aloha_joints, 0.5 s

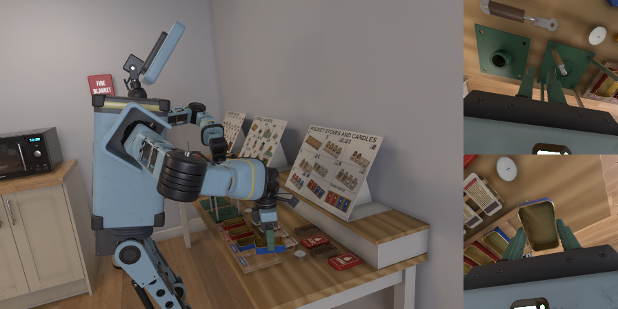R joints 59 81 -70 115 75 -73 53, 339 -433 895, 0 0 -100, -31 -95 0, 55. L joints 105 27 -118 117 81 -65 92, 349 101 908, -1 0 -100, 2 -100 0, 23. Torso joints 502. Base. Camera 2 -1222 1386, 29 93 -23, 94 -32 -10
[1.829, 0.468, -2.055, 2.034, 1.419, -1.137, 1.609, 0.20, 1.036, 1.416, -1.222, 2.008, 1.305, -1.280, 0.925, 0.50, 0.502, 0.000, 0.000, 0.000]

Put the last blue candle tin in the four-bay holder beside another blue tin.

[1.830, 0.469, -2.055, 2.036, 1.418, -1.137, 1.610, 0.20, 0.985, 1.329, -1.257, 2.104, 1.181, -1.274, 0.805, 0.43, 0.502, 0.000, 0.000, 0.000]
